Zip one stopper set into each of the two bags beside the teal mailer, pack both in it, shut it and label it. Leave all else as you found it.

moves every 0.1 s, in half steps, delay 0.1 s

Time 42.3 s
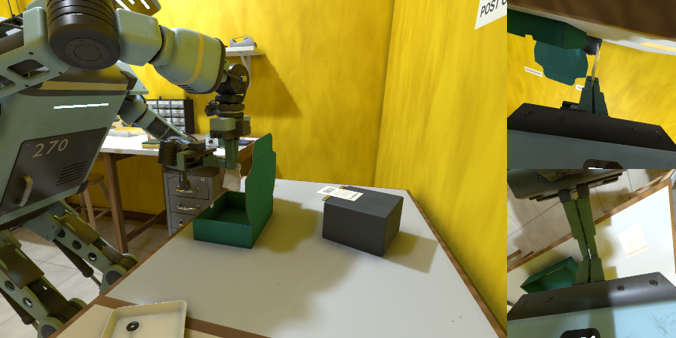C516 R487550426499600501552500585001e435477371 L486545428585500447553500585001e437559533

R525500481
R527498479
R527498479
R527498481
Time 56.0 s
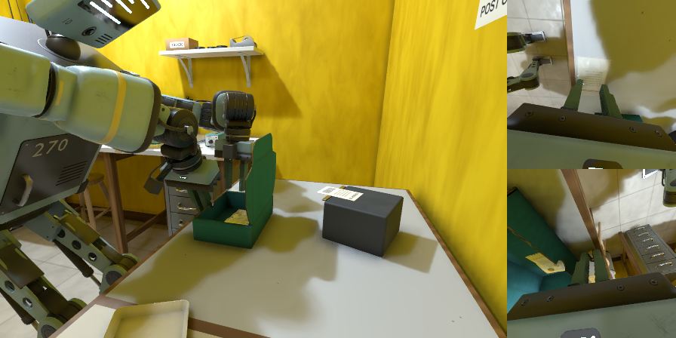C516 R473568400516591537408500539011e418493321 L489563430494599488589500454039e465524507

R500502500 L485496478461498519500
L488498482470500514500
L491504491483500510500
L497512496
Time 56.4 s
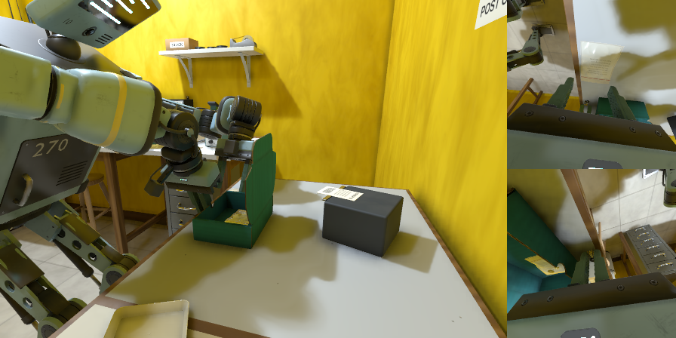C516 R473568400516591537408500539011e418494321 L485562425480589459589500454064e461532514

L498514498
R500500500500500500506 L500512500
L500508500
R500500500504500499500
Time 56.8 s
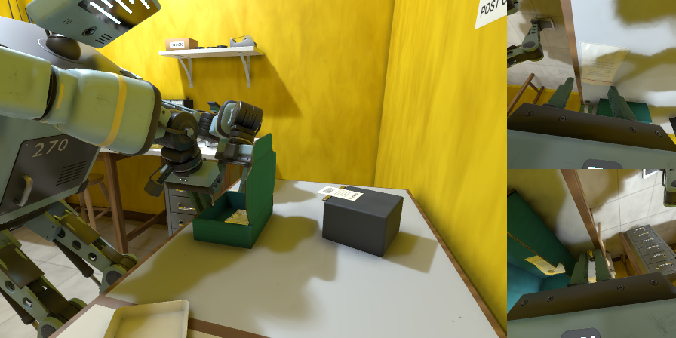C516 R473568400516591537408500539017e418494321 L485565425479588458589500454064e461533514

R502500500519500492500 L500500500
R502498500534500486492e463538457
R500498498526500489500 Le501496504
hold
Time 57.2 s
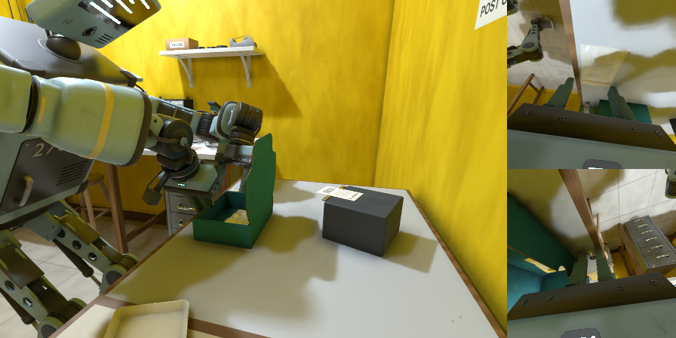C516 R473568400521584550408500539016e414498316 L485565425479588458589500454064e461534514

hold
R500500502
R501496504500500500497
R503490510
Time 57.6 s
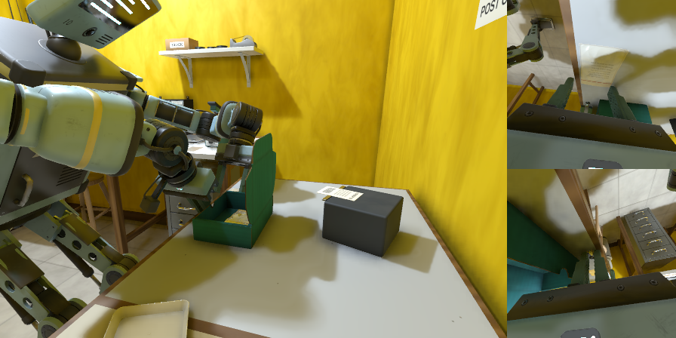C516 R473568400522582553408500539011e413499315 L485565425479588458589500454064e461533514

R509490527500504500500
R515494544500508500500
R520498553500508500500
R521500553500508500500e537490543
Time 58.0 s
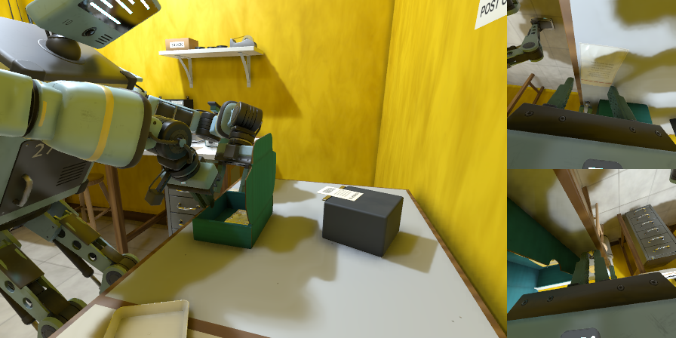C516 R475566405524582552409500542011e416498318 L485565425479588458589500454064e461533514

R517504544e530492536
R514504532e521496527
R509504521
R506504515
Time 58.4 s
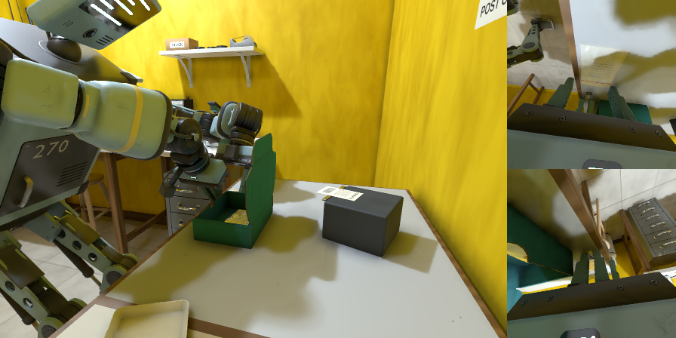C516 R479567415525582551411500545011e423497327 L485565425479588459589500454064e461533514

R503504506
hold
R500500500
hold
R502500498 L500500500500498500500
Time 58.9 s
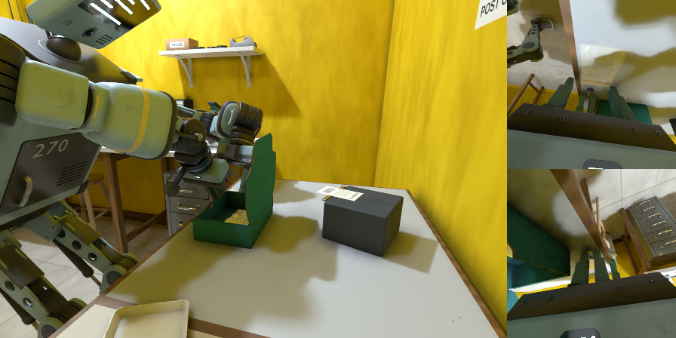C516 R480567417526582551411500545011e424497328 L485565425479588458589500454064e461533514

R506500497500498500500 L506500497500486500500
R510500497500494500500 L511500493500474500500
R508500499 L507504495498480500500
R504502501 L502506500
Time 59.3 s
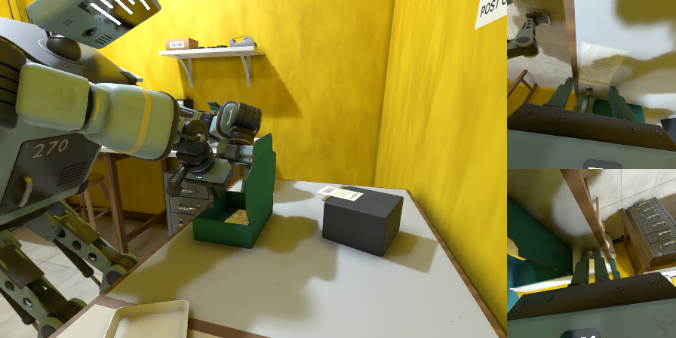C516 R481567417524582552410500543011e424498328 L486565424484588456594500465064e461534515

L500504500
L500502500
L500502500502500500492
hold
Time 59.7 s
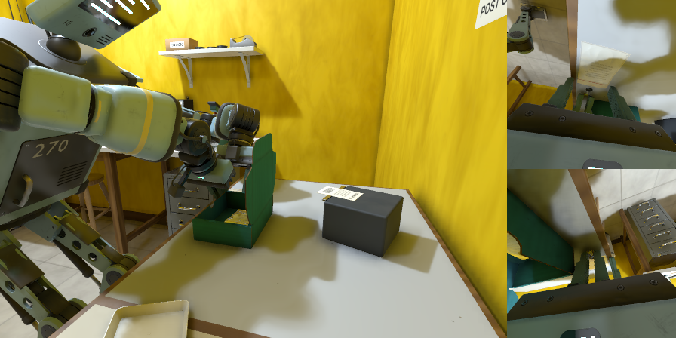C516 R482567417524582552409500543011e425499329 L486566424485588455594500467064e461534516

hold
hold
L500502500500500500493
hold
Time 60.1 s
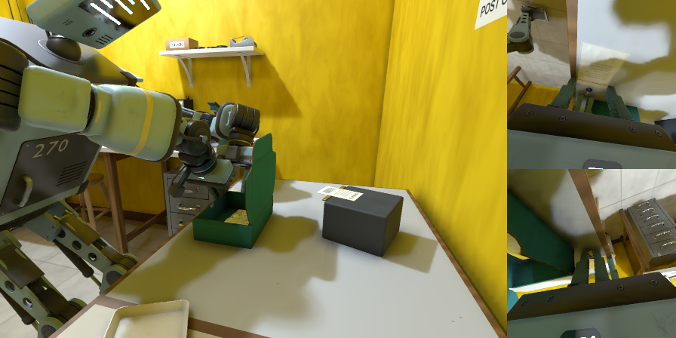C516 R482567417524582552409500543011e425499329 L486566424485588456594500467056e461534515

hold
L498502500500500502496
hold
hold
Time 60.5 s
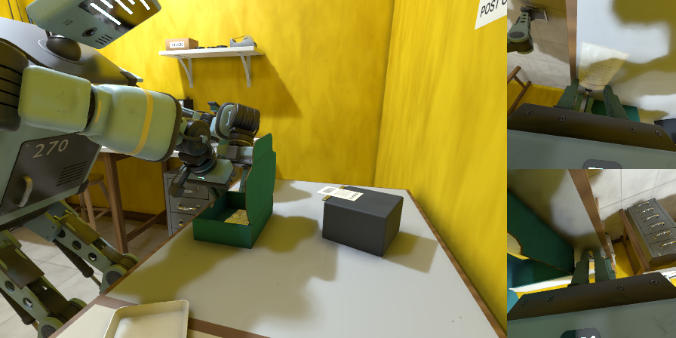C516 R482567417524582552410500543011e425499329 L487566424485588456594500467045e461534515

hold
hold
hold
L498502500500500500496
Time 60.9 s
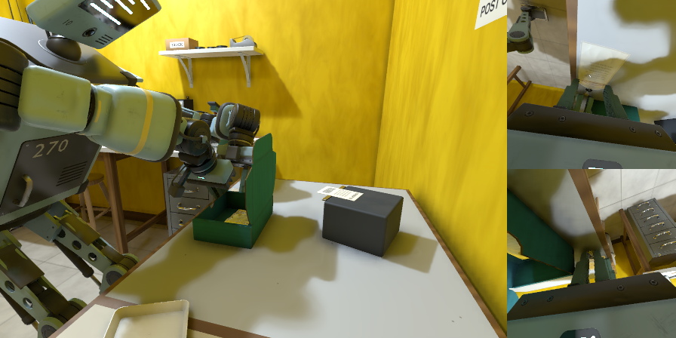C516 R482567417524582552410500543011e425499329 L487566424484588455594500467045e461534516

hold
hold
hold
hold
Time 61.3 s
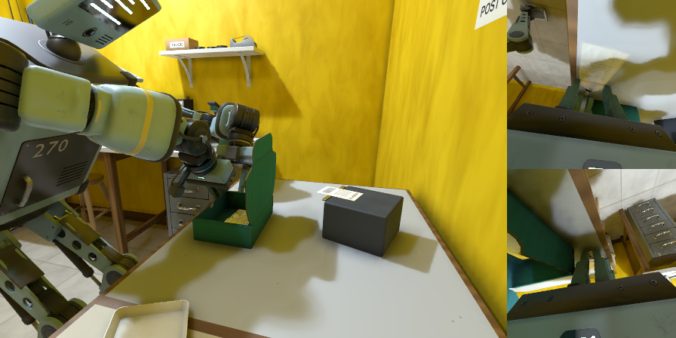C516 R482567417524582552410500543011e425499329 L486566424485588455594499467041e461534516

hold
R505500509
R510500519
R511500524
R507500521
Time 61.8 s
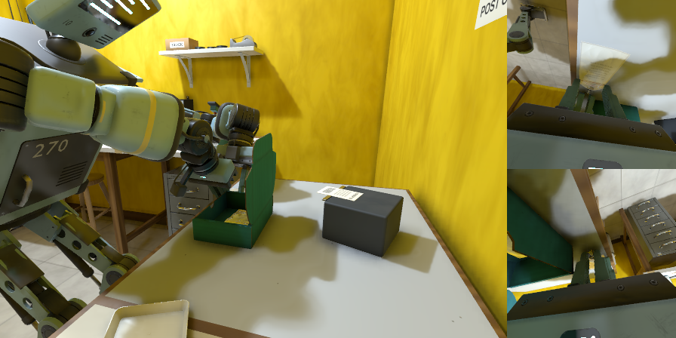C516 R483567419524582552410500543011e426499330 L486566424485588455594499467041e461534516

R504500513
hold
hold
hold
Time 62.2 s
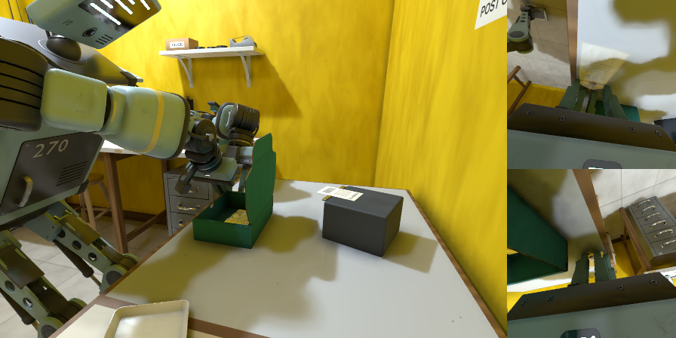C516 R484568422524582552410500543011e427499333 L486566424485588455594499467041e461534516

L500502500500500502514
hold
hold
hold
L503496504
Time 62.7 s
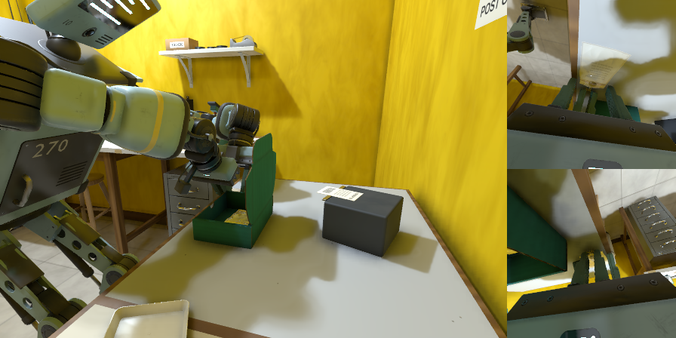C516 R484567422524582552410500543011e427499333 L486566424484588455594500467055e460534516

L506486513
L511482526
L515490542
L513496540500500498464
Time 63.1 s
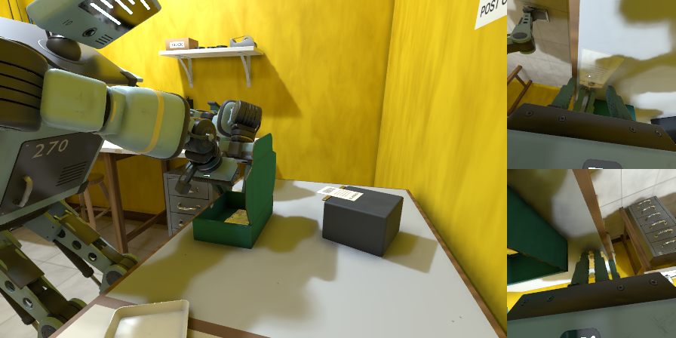C516 R484568421524582552410500543011e427499333 L488564428484588455594500467055e460533518

L506500519
hold
R500500500
L500500500
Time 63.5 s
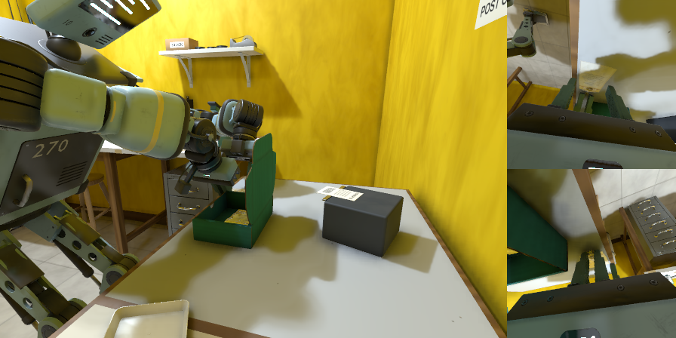C516 R484568421524582552410500543011e427499333 L489564432485588455594500467052e459533522

hold
hold
hold
L500506500
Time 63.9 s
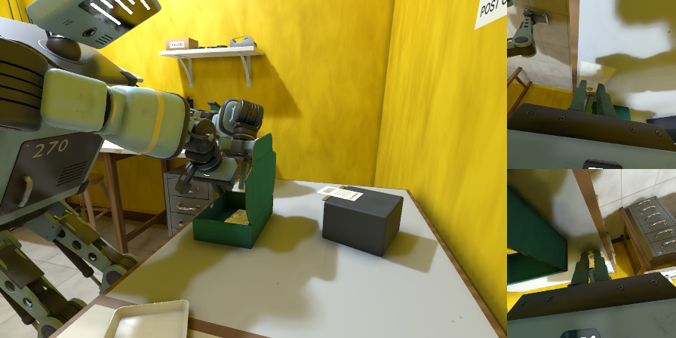C516 R484567422524582552410500543011e427499333 L489563432485588455594500467019e459533522

L502514502
L500516502500502502500
R498500502 L498508502
R491500507 L492502503500508500500
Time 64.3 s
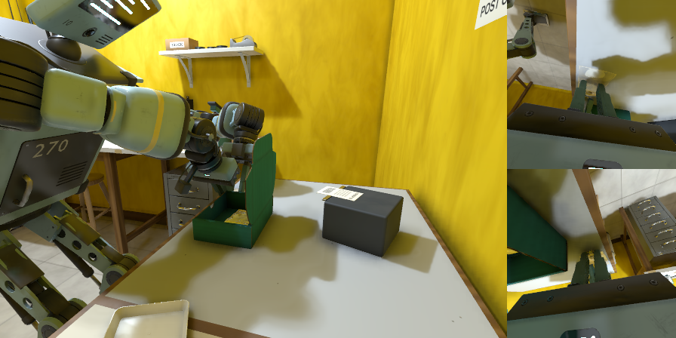C516 R484567422524582552410500543011e427499333 L489566432484588455594500466019e459534522

R482500514e501488504 L483502508500516500500
R477500519500504500500e503480508 L478502511500522500500
R475500521500514500500 L478502511500522500500
R480500516500516500506 L483502508502518500500
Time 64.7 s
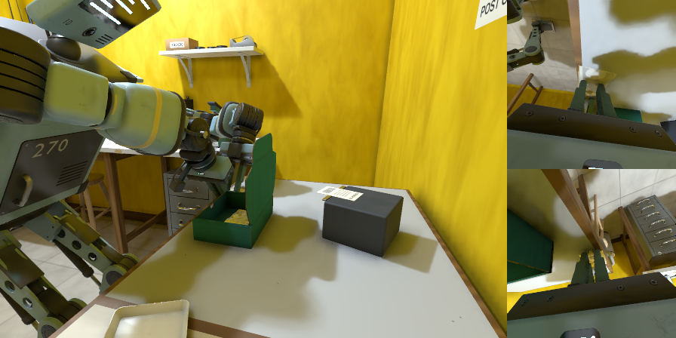C516 R480567425526582551411500545011e428497334 L486566434479588458589500455020e459534522

hold
hold
hold
R500498498 L500500500
R497494494 L500498500
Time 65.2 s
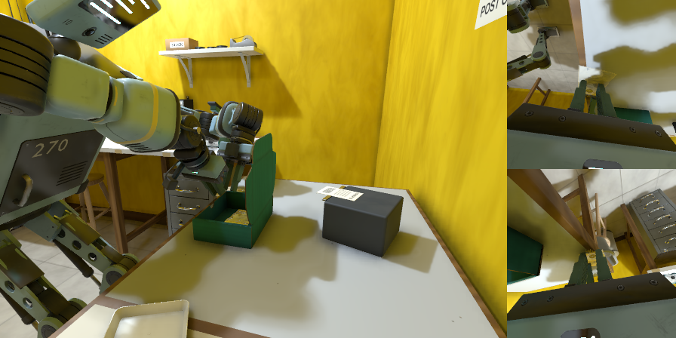C516 R478567426529582550413500550017e428494335 L484566435476588460586500449019e459534522

R494486485 L498492500497498492500
R489476474500502500500 L492484499495494479500e494490530
R491470473498508504500 L484484496493490463500
R497470477493514507500 L478486495488488448500
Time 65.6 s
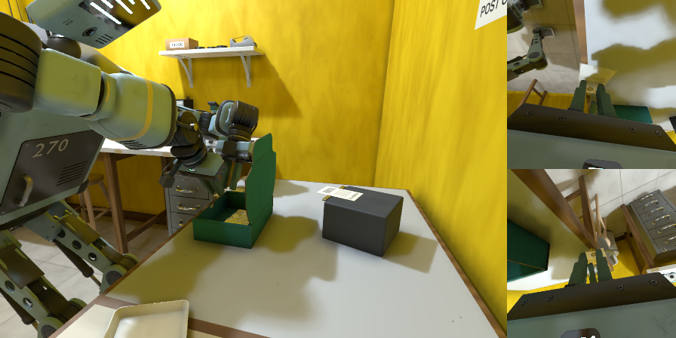C516 R477564423529582549414500551017e426492332 L483564435484589458587493451019e458533525

R504472482491518509500 L474492495487486442500
R506474485491520509500e500466514 L474496495485486440500
R508474485491520509500e500462516 L478498495485486440500
R508474485491520509500 L482504496487488444500
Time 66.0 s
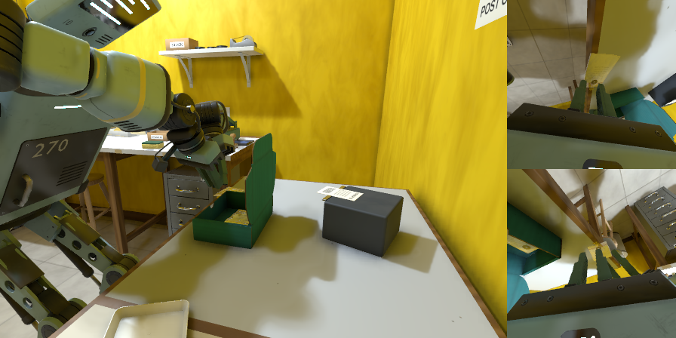C516 R477558419530586541421498561017e425486332 L478562434526583450580453463019e453535535

R506476487493518509500 L486506496489488446500
R505478489493518509500 L490510497488488448500
R505478489493518509500 L493512495488488450500
R505478489491518509500 L494512497488488450500
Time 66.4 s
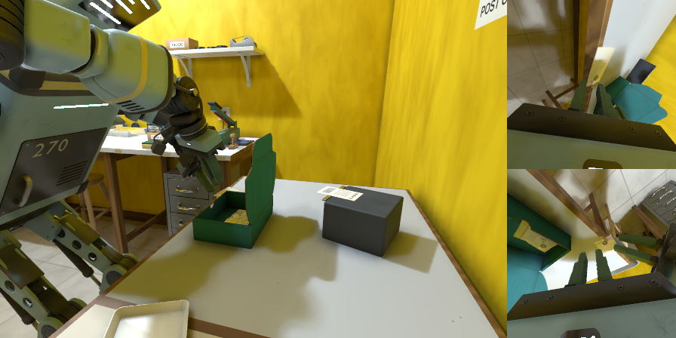C516 R478553415529591531431497572017e424480335 L475564433561560448556421475019e446545538

R506476485491520509500 L498512498488486448500
R506472485491520509500 L502510496491488457500
R508470485491522509500 L511506491495494473500
R506476487491520509500 L517500490
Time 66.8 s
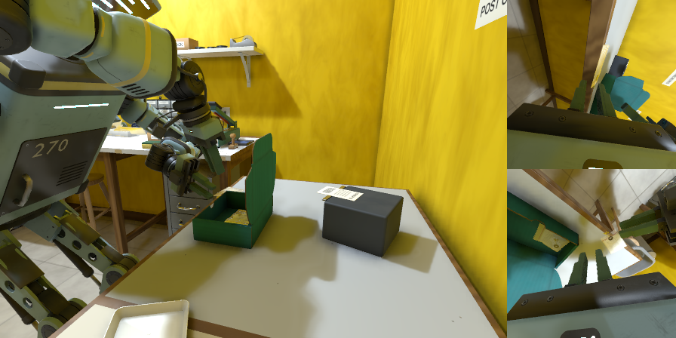C516 R480547412526594521442498582017e424475338 L474567432582531451527405486019e437558536

R503480488493516507500 L517500490e511494491
R503488492495510505500 L513500494500500498480
hold
R500498500
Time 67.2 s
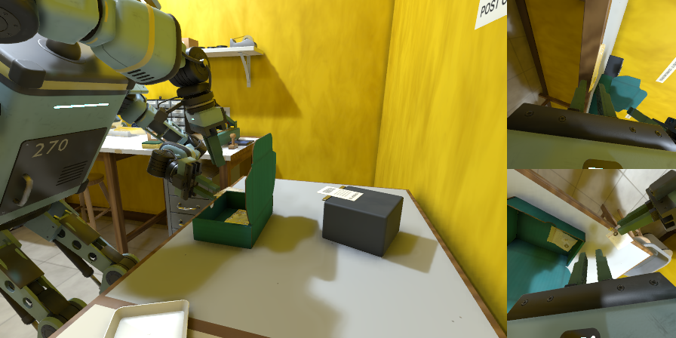C516 R480543410523597512453500588017e425471341 L477567430583526451522403487019e438558534

hold
L502496500496500503500
L502490500487498506500
L500480500476496511500
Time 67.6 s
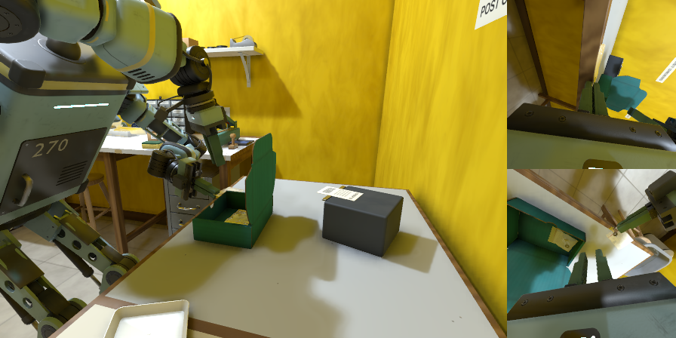C516 R480542410523597512453500588017e425471341 L478567430583526451523403488001e437558534

R502500500500502500500 L502468498462494517500
R503500504500508502505 L504460499451494522500
R507498509499518506500e505490523 L504458499445492523500e487508508
R510496513501530508500 L506456499442492525500e486512502
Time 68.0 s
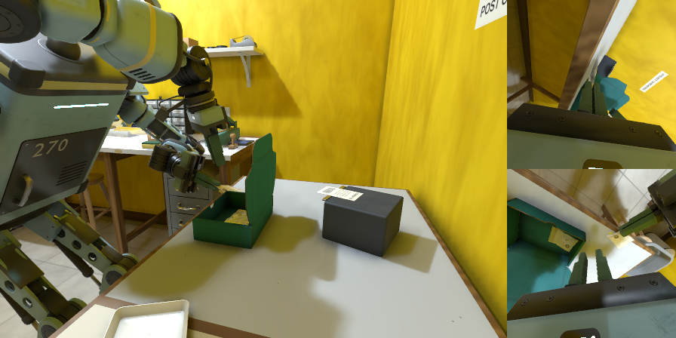C516 R481542410523597512456500590021e425471342 L478560430582522447535407515001e435560535

R514492518501538510500 L508458497442492525500e480518499
R514494520500544512500 L508464497442492525500e478522495
R514492520500546512500 L510468497442492525500e475526491
R513492522500546512500 L513472496442494525500
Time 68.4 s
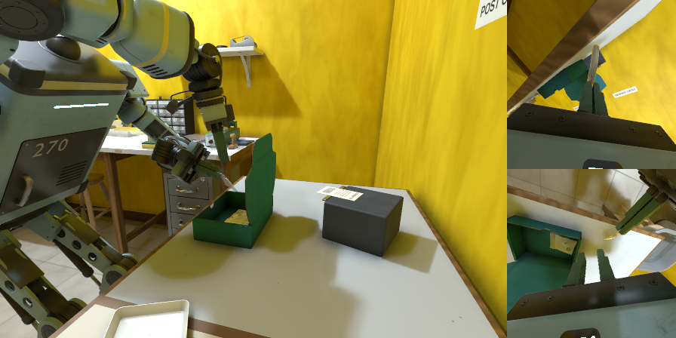C516 R484541414516599505486497599022e428469353 L480551430582512444550436558001e430565535

R515492522501544510500 L515476494444494525500
R515494522501544510500 L515482494444492525500
R513492522500544512500 L515486494446492525500
R513492522500544512500e510504546 L513490496455494521500e471528472
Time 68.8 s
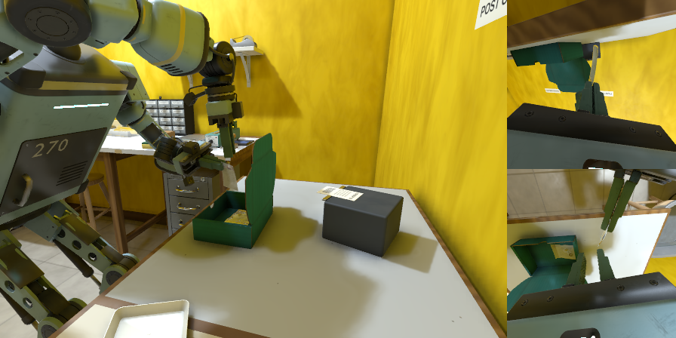C516 R487539419510599501517497598022e431470361 L483546429583505444555471579001e424570531

R514492520501542510500e508504545 L510494497466496514500e480518481
R512494518501536508500e507506539 L506498499479496507500
R508496513501526506500 L502500498492498503500
R505496507501516504500
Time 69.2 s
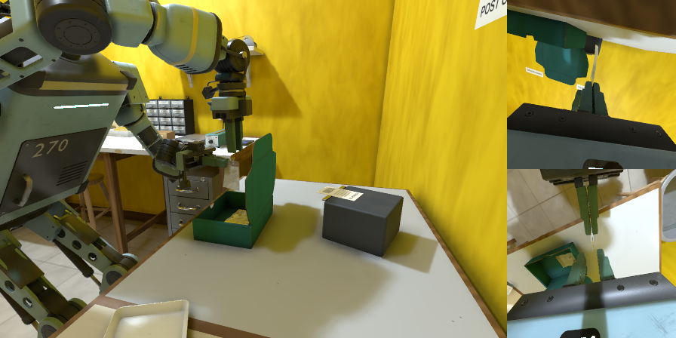C516 R489538423502600500547499588022e433471371 L485545428585500447553499585001e419575526

L500500500
hold
hold
R507508493500500502478
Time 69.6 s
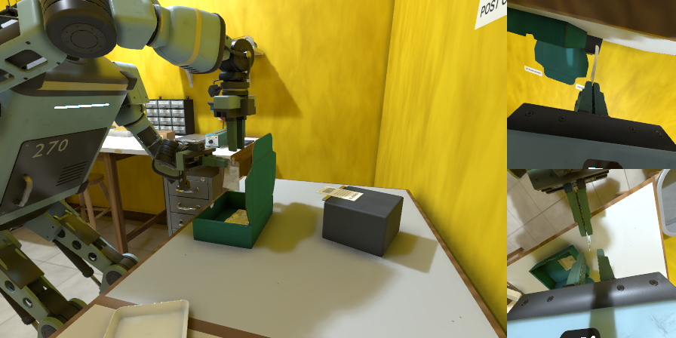C516 R490537424500600500553500585022e433472372 L485545428585500447553500585001e419576526

R516514484501500504500
R521522480503500504500
R520526482503500504500
R511532489
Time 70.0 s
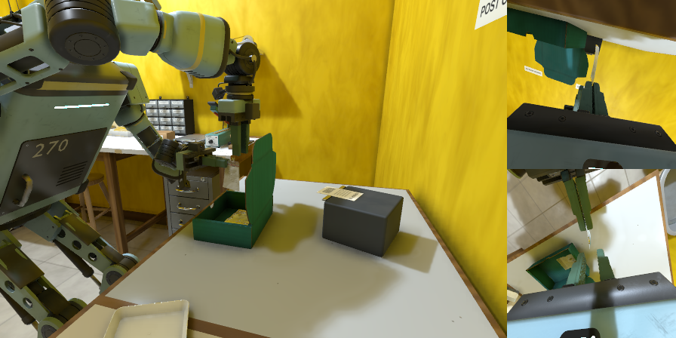C516 R493540421497600502553500585022e434476372 L485545428585500447553500585001e419576526

R502534496
R498530500500500500500
R498524502
R496514503
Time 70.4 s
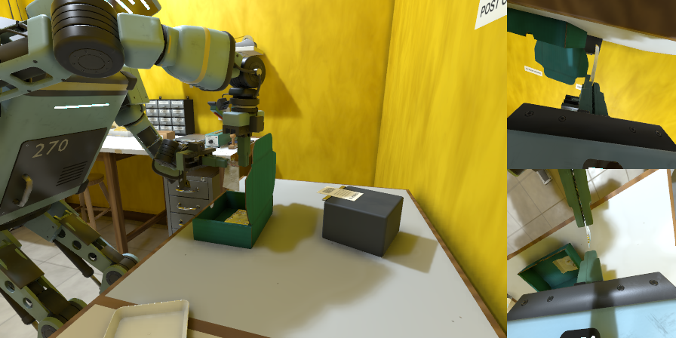C516 R494547420496600503553500585000e436481372 L485545428585500447553500585001e419576526

R491504505
R491498505
R491500505
R496500503
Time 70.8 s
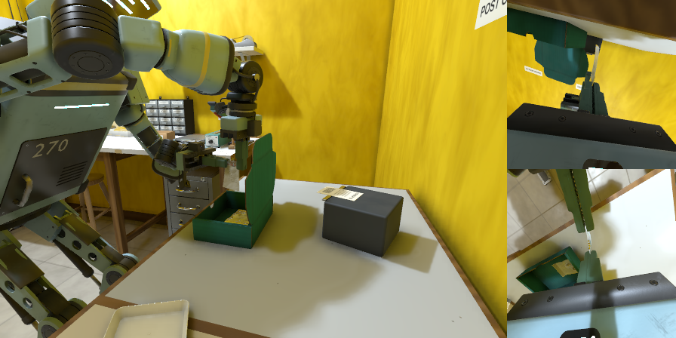C516 R493549421496600502553500585000e436481371 L485545428585500447553500585001e419576526

hold
hold
hold
R501500504
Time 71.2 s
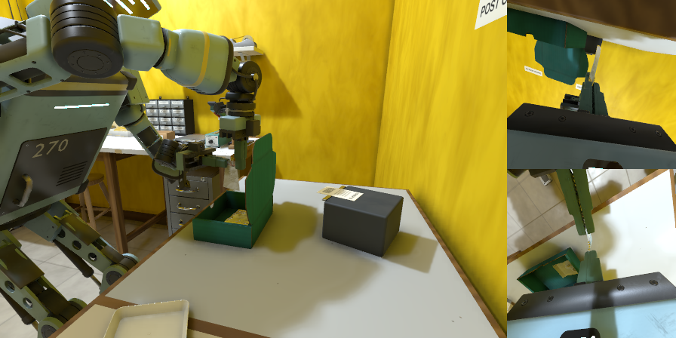C516 R492549421496600502553500585000e436480371 L485545428585500447553500585001e419576526

R503500506
R505500509
R505500507
R499500506e501498508
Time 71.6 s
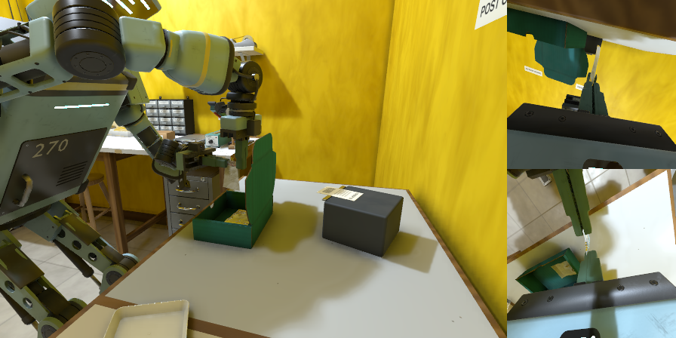C516 R493549422496600503553500585000e436481372 L485545428585500447553500585001e419576526

R495500505e498492504
hold
hold
hold
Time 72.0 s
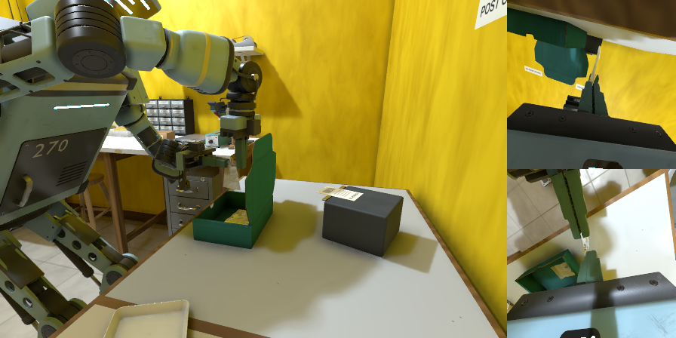C516 R492549424496600502553500585000e436480373 L485545428585500447553500585001e419576526

hold
hold
R507498495
R511494489
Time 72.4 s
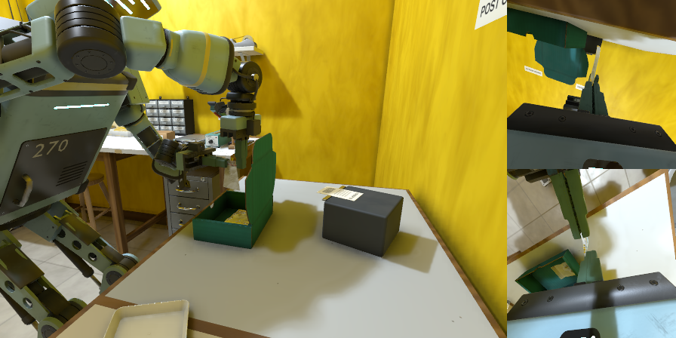C516 R492549424496600502553500585000e436480373 L485545428585500447553500585001e419576526

R509476491
R503460494
R485460504498500498500
R470472514497500494500
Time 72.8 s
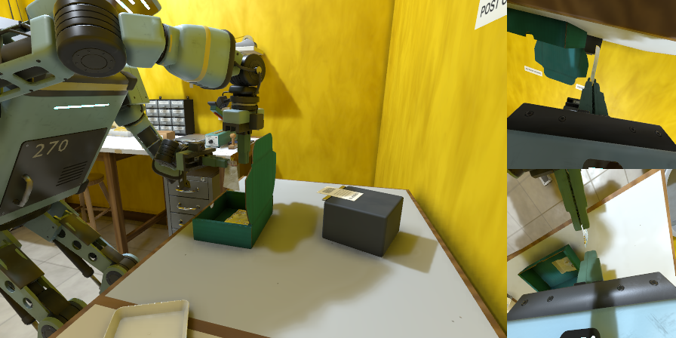C516 R494544422496600503553500585000e436479373 L485545428585500447553500585001e419576526

R467490518497500494500e487466492
R474504515497500496500
R485514508
R496518503
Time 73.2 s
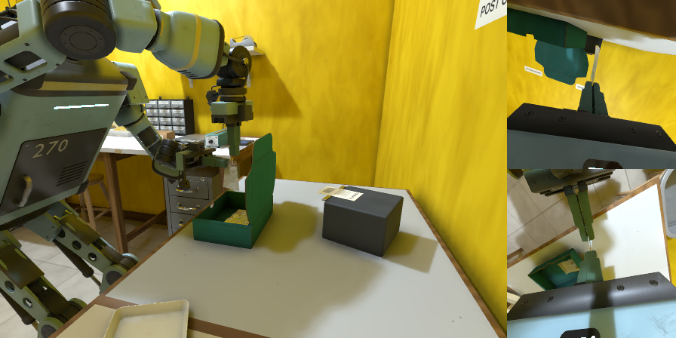C516 R488541425500600500553500585000e433473372 L485545428585500447553500585001e419576526

R500518500
R500514500
R502504498
R504492497
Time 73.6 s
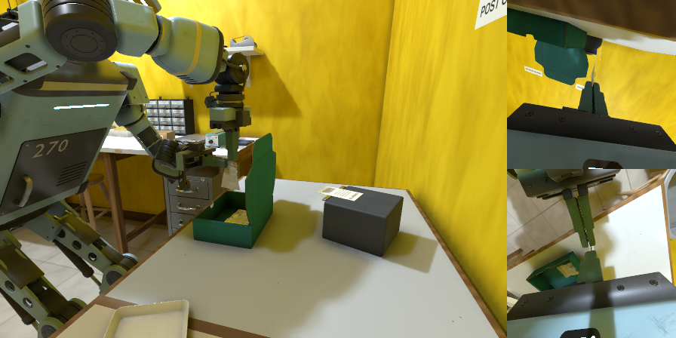C516 R487544425500600500553500585000e434474371 L485545428585500447553500585001e419576526

R509480495
R509476495
R504484497
hold
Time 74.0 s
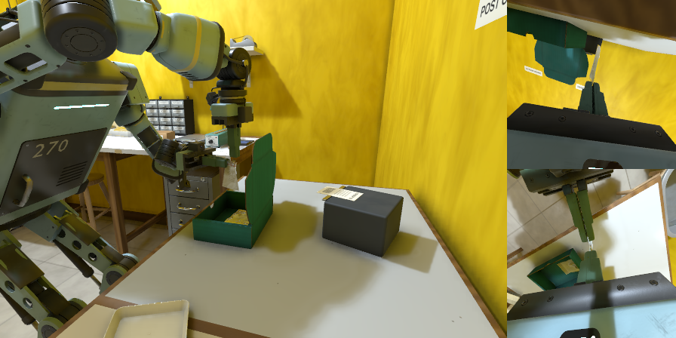C516 R489541424500600500553500585000e433473371 L485545428585500447553500585001e419576526

hold
hold
hold
R515506490
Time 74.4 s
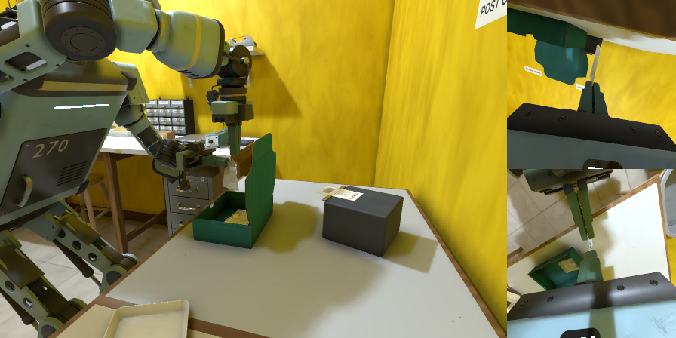C516 R489540424500600500553500585000e433473371 L485545428585500447553500585001e419576526

R531514480
R527526479
R516534488e506518501
R507536495e504514501
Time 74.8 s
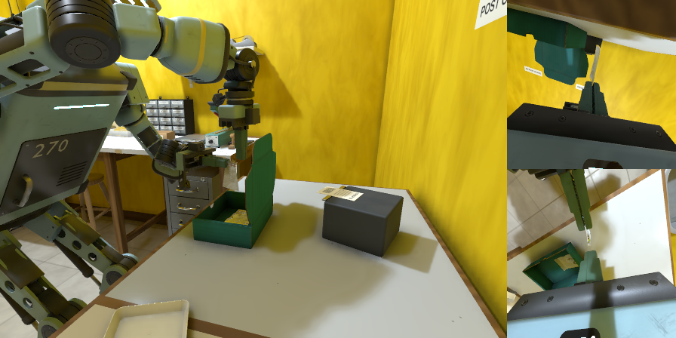C516 R493543421500600500553500585000e435477372 L485545428585500447553500585001e419576526

R500532498e504512499
R500520500e500506498
hold
hold
